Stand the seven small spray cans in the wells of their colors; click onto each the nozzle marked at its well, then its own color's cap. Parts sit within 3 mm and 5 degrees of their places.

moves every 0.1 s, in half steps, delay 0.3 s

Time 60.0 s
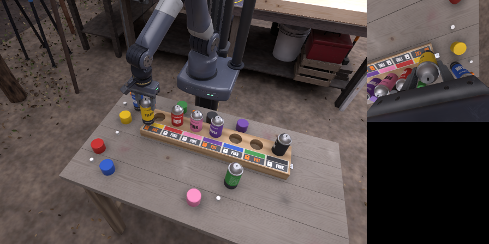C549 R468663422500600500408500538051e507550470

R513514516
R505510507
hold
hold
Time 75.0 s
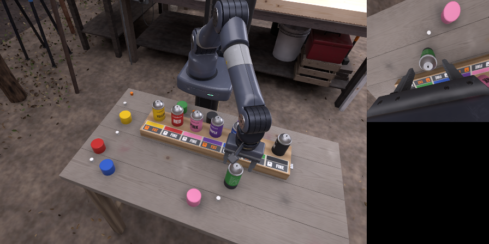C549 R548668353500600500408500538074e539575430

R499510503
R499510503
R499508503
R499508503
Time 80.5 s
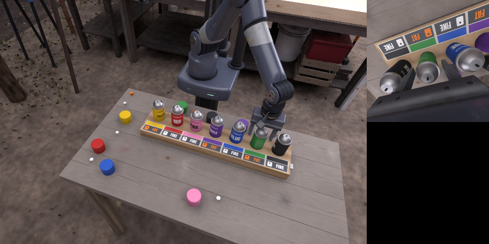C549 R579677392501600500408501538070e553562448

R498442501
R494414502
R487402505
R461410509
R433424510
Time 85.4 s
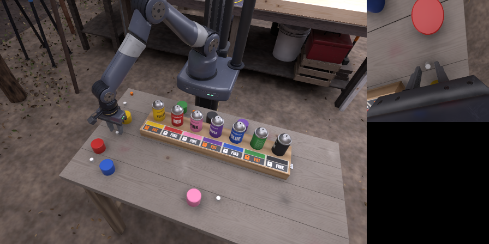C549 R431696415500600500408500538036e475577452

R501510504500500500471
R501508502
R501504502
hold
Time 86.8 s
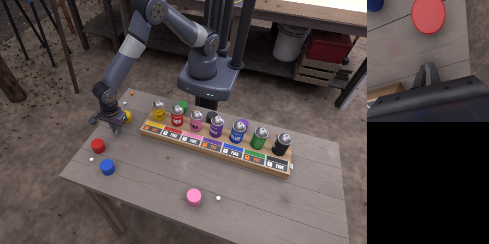C549 R431696414499600500408500538014e476577452

R591444502
R596452502
R597456504
R598456504
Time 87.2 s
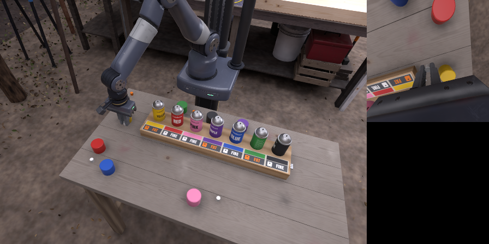C549 R445681415499600500408499538014e488564457

R598458504
R596460502
R596458502
R598456504
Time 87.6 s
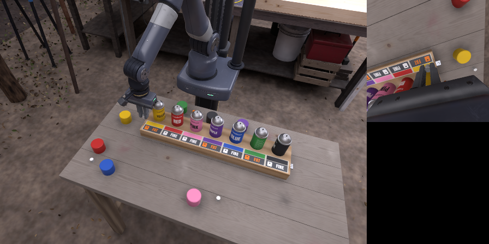C549 R466671415499600500408499538014e503554463

R597458504
R596460502
R598464502
R598470502
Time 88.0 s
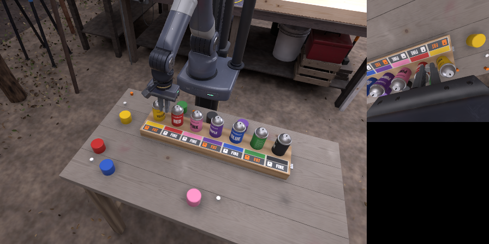C549 R488662415499600500408499538014e516548472

R583494503
R564516503
R534526499
R513526499
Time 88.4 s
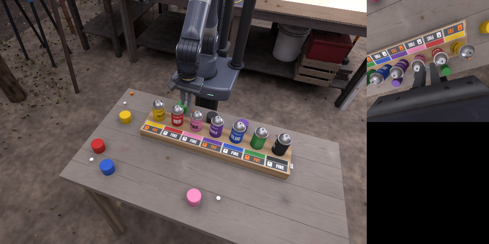C549 R509654416499600500408499538014e525545480

R503516501
hold
hold
hold
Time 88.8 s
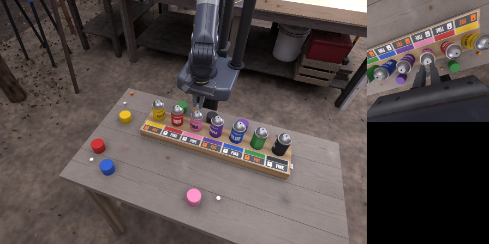C549 R518659416500600500408500538014e527545478

hold
hold
R497500499
hold
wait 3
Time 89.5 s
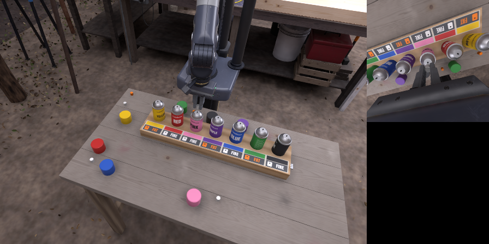C549 R518660416500600500408500538014e526545478

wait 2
R498510501
R498518501
R498520501
R498516501
R499512503
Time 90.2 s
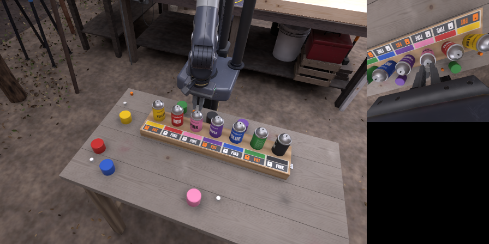C549 R518661415500600500408500538014e526546477

R501514502
R500522500
R498530501
R498530501
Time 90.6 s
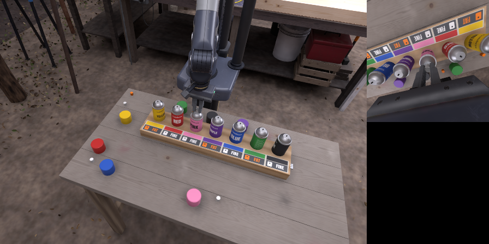C549 R518664415500600500408500538014e526546474

hold
hold
R498510501
R499502503500500500518
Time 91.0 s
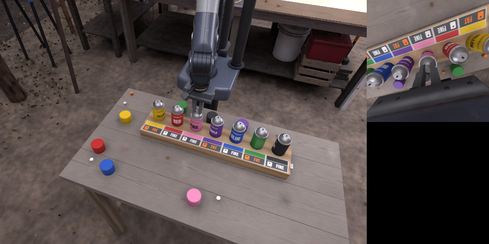C549 R518666415500600499408500538014e526547472

R499500503
R498498501
hold
R498492501500500500504
R500472500
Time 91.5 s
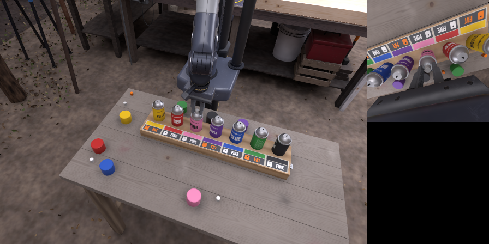C549 R518666415500600499408500538028e526547473

R497448503
R478434520
R455436538
R435468552
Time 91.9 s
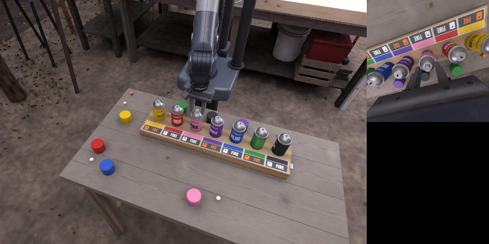C549 R518664415500600500408500538036e526546475

R424508563
R417530566
R417540566
R420544564
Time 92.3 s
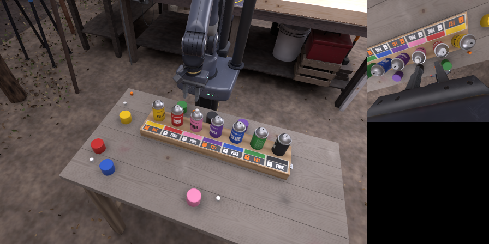C549 R509652422500600499407500538036e526544488

R418544565
R418544565
R420544564
R420544564
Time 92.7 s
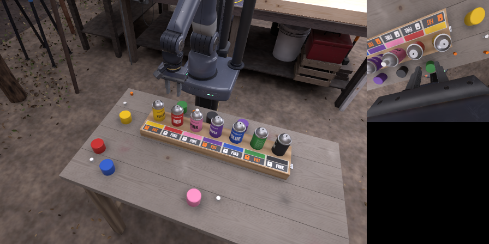C549 R492660437500600499408501538036e523544489

R418544565
R420542564
R420542564
R418544565
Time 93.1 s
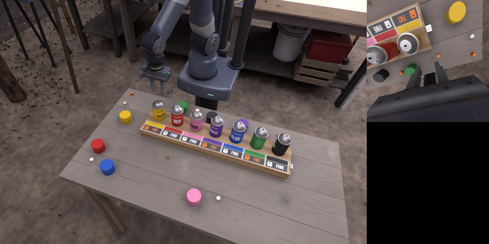C549 R475669451500600499408501538036e514545486

R419544562
R420546564
R423546561
R436550549
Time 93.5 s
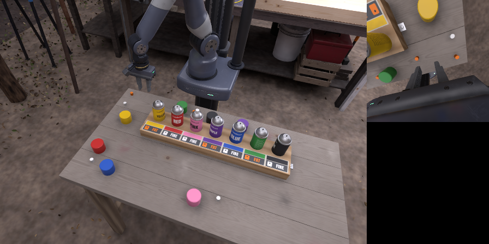C549 R457678465500600499408500538036e499549484

R456550535
R476544520
R488532509
R497516503
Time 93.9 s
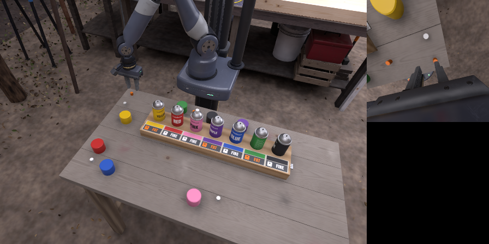C549 R442688477500600499408500538036e482557487

R500504500500500500500
hold
hold
hold
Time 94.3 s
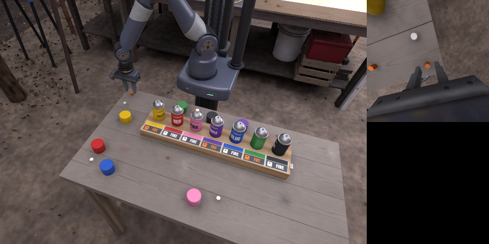C549 R438695480500600500408500538036e475562488

hold
R504500499
hold
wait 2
R501502502
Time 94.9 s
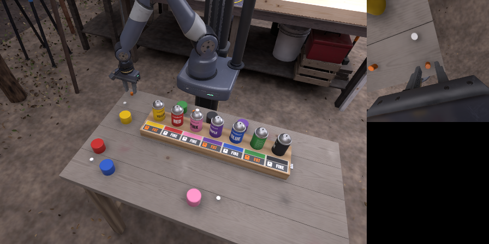C549 R438695480500600500408500538036e475562487

R501506502
R502508499
R502510499
R500510500
R501510502
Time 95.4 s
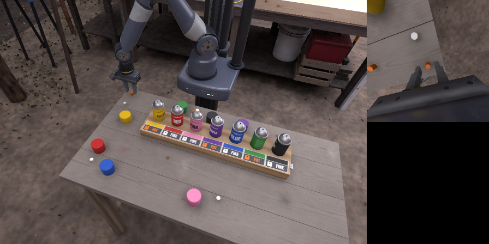C549 R438696480500600500408500538036e474562487

R503510501500500500471
R502508499
R500506500
hold
